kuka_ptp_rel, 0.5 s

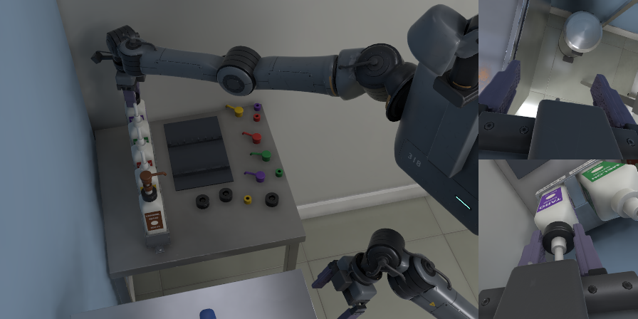R joints 55 49 29 20 37 -88 129, 386 -821 970, 0 0 -100, 65 76 0, 39. L joints 12 19 -57 132 -1 -100 45, 350 -3 976, 47 -15 -87, -30 -96 0, 94. Torso joints 477. Base. Camera 864 371 2243, -36 -51 -78, -81 58 0

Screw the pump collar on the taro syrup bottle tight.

R: PTP_REL {A1 0.09, A2 -0.07, A3 0.53, A4 0.04, A5 1.15, A6 0.36, A7 1.65}
R: GRIP(49.8)
